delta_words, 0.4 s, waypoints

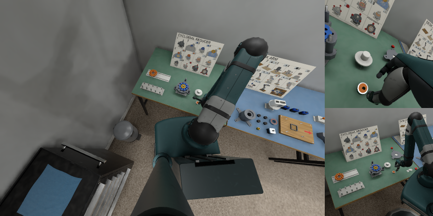R 336 856 399, -11 99 10, 67 0 74, 24, tips 15 19 124, 15 74 125, 6 44 74. Base. Camera 927, 0 93 36, 100 0 0

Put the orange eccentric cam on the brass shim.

R right 2 down 8 near 3 tipaway 0 open 4t499498500i500503500m500500500 B500500500
